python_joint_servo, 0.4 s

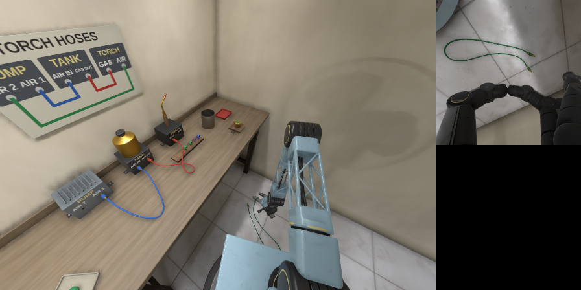R joints -2 72 -3 121 -6 -22 -33, 537 -10 283, 16 0 -99, 75 65 13, 0, tips 0 -13 158, 30 112 167, 0 8 160, -30 113 166. Torso joints 260. Base. Head 15 45. Camera 19 225 1414, 68 19 -71, 27 -96 0
arm.servo_j([-0.030, 1.252, -0.048, 2.106, -0.112, -0.384, -0.575])
arm.gripper.move(0.000)
arm.move_thumb(0.000, -0.013, 0.158)
arm.move_index(0.030, 0.112, 0.167)
arm.move_middle(0.000, 0.008, 0.160)
arm.move_ring(-0.030, 0.113, 0.166)
torso.move(0.260)
base.move(0.000, 0.000, 0.000)
head.move(0.268, 0.784)

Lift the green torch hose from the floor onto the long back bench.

arm.servo_j([0.108, 1.341, -0.013, 2.067, 0.011, -0.387, -0.417])
arm.gripper.move(0.019)
arm.move_thumb(0.000, -0.022, 0.158)
arm.move_index(0.030, 0.124, 0.157)
arm.move_middle(0.000, 0.020, 0.161)
arm.move_ring(-0.030, 0.125, 0.157)
